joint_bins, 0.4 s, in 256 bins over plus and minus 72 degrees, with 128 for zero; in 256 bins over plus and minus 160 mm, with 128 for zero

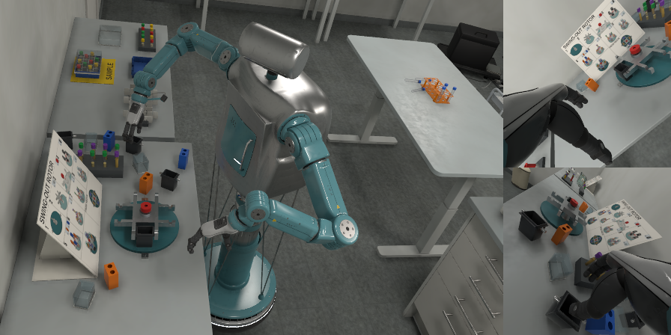R joints 36 83 -59 114 84 -33 -18, 385 -337 107, 1 0 -100, 73 69 1, 57, tips 15 11 124, 21 82 125, 4 82 125. L joints -7 59 16 130 63 -75 9, 380 351 204, 0 0 -100, -94 34 0, 96, tips 15 10 124, 21 -102 125, 4 -103 125. Torso joints 405. Base. Camera 893 1137 1329, -46 -61 -64, -87 47 18

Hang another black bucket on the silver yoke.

125 131 127 123 139 133 116 150 128 128 128 128 128 128 128 128 128 128 128 128 128 128 128 128 255 128 128 128 128 128 128 128 128 128 128 128 128 128
